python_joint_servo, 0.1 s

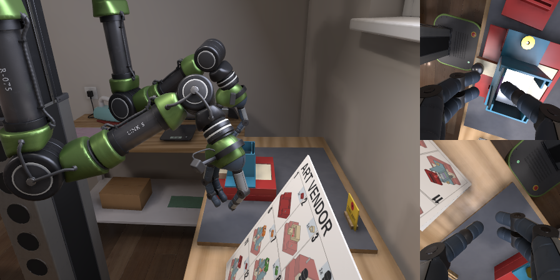R joints -19 -8 124 -31 -90 -133, 432 -159 126, -1 1 -100, -82 57 1, 16, tips 0 -17 145, 12 15 147, -12 16 147. L joints -18 -5 130 -14 -95 -157, 415 131 167, -13 -3 -99, 98 16 -14, 26, tips 0 22 145, 12 -21 147, -12 -21 146. Torso joints 730. Base. Camera 481 -717 506, -13 91 -39, 99 12 -5
right.servo_j([-0.334, -0.139, 2.160, -0.542, -1.569, -2.322])
right.gripper.move(0.016)
right.move_thumb(0.000, -0.017, 0.145)
right.move_index(0.012, 0.015, 0.147)
right.move_middle(-0.012, 0.016, 0.147)
left.servo_j([-0.309, -0.090, 2.263, -0.239, -1.656, -2.748])
left.gripper.move(0.026)
left.move_thumb(0.000, 0.022, 0.145)
left.move_index(0.012, -0.021, 0.147)
left.move_middle(-0.012, -0.021, 0.146)
torso.move(0.730)
base.move(0.000, 0.000, 0.000)

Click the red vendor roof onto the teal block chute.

right.move_thumb(0.000, -0.018, 0.145)
right.move_index(0.012, 0.016, 0.147)
left.servo_j([-0.234, -0.197, 2.294, -0.428, -1.647, -2.444])
left.gripper.move(0.027)
left.move_thumb(0.000, 0.023, 0.145)
left.move_index(0.012, -0.022, 0.147)
